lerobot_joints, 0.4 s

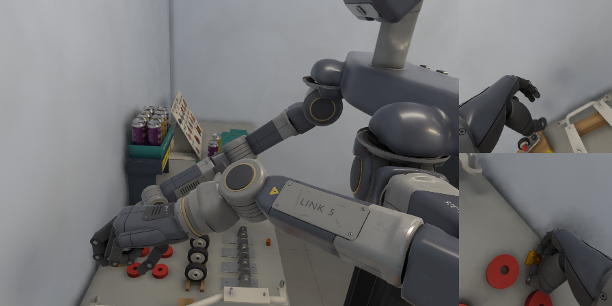R joints 14 50 -75 36 45 -29 14, 650 -107 821, 0 0 -100, 96 29 1, 11, tips 17 28 106, 18 65 107, 6 43 74, -10 40 66, -22 39 60. L joints 81 99 -93 126 41 -48 70, 492 270 1192, 37 0 -93, -93 0 -37, 41, tips 15 -19 124, 24 -75 126, 7 -75 126, -10 -40 66, -21 -39 60. Torso joints 716. Base. Camera 350 659 1568, -2 -91 -42, -100 -1 6
{"right_j1.pos": 14.4, "right_j2.pos": 49.9, "right_j3.pos": -74.9, "right_j4.pos": 36.2, "right_j5.pos": 44.6, "right_j6.pos": -29.4, "right_j7.pos": 14.1, "right_grip.pos": 12, "right_thumb_x.pos": 17.3, "right_thumb_y.pos": 27.9, "right_thumb_z.pos": 106.1, "right_index_x.pos": 17.7, "right_index_y.pos": 65.2, "right_index_z.pos": 107.0, "right_middle_x.pos": 6.3, "right_middle_y.pos": 43.4, "right_middle_z.pos": 74.2, "right_ring_x.pos": -10.0, "right_ring_y.pos": 40.1, "right_ring_z.pos": 66.1, "right_little_x.pos": -21.5, "right_little_y.pos": 38.8, "right_little_z.pos": 59.8, "left_j1.pos": 80.6, "left_j2.pos": 98.8, "left_j3.pos": -92.7, "left_j4.pos": 125.6, "left_j5.pos": 41.4, "left_j6.pos": -47.8, "left_j7.pos": 69.7, "left_grip.pos": 43, "left_thumb_x.pos": 15.0, "left_thumb_y.pos": -18.5, "left_thumb_z.pos": 124.2, "left_index_x.pos": 23.7, "left_index_y.pos": -75.1, "left_index_z.pos": 125.5, "left_middle_x.pos": 6.5, "left_middle_y.pos": -74.9, "left_middle_z.pos": 125.7, "left_ring_x.pos": -9.7, "left_ring_y.pos": -40.2, "left_ring_z.pos": 65.7, "left_little_x.pos": -21.2, "left_little_y.pos": -38.7, "left_little_z.pos": 59.6, "t1.pos": 715.9, "forward.pos": 0.0, "left.pos": 0.0, "turn_left.pos": 0.0}

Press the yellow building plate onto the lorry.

{"right_j1.pos": 14.2, "right_j2.pos": 49.8, "right_j3.pos": -74.9, "right_j4.pos": 35.9, "right_j5.pos": 44.7, "right_j6.pos": -29.3, "right_j7.pos": 14.0, "right_grip.pos": 6, "right_thumb_x.pos": 17.2, "right_thumb_y.pos": 28.1, "right_thumb_z.pos": 106.5, "right_index_x.pos": 17.8, "right_index_y.pos": 58.3, "right_index_z.pos": 108.4, "right_middle_x.pos": 6.3, "right_middle_y.pos": 43.2, "right_middle_z.pos": 74.3, "right_ring_x.pos": -10.4, "right_ring_y.pos": 40.3, "right_ring_z.pos": 65.9, "right_little_x.pos": -21.1, "right_little_y.pos": 38.6, "right_little_z.pos": 59.3, "left_j1.pos": 80.4, "left_j2.pos": 98.9, "left_j3.pos": -92.7, "left_j4.pos": 125.4, "left_j5.pos": 41.5, "left_j6.pos": -47.9, "left_j7.pos": 69.7, "left_grip.pos": 44, "left_thumb_x.pos": 15.1, "left_thumb_y.pos": -17.8, "left_thumb_z.pos": 124.3, "left_index_x.pos": 23.8, "left_index_y.pos": -75.0, "left_index_z.pos": 125.5, "left_middle_x.pos": 6.5, "left_middle_y.pos": -74.8, "left_middle_z.pos": 125.8, "left_ring_x.pos": -9.7, "left_ring_y.pos": -40.3, "left_ring_z.pos": 65.8, "left_little_x.pos": -20.9, "left_little_y.pos": -38.7, "left_little_z.pos": 59.5, "t1.pos": 715.7, "forward.pos": 0.0, "left.pos": 0.0, "turn_left.pos": 0.0}
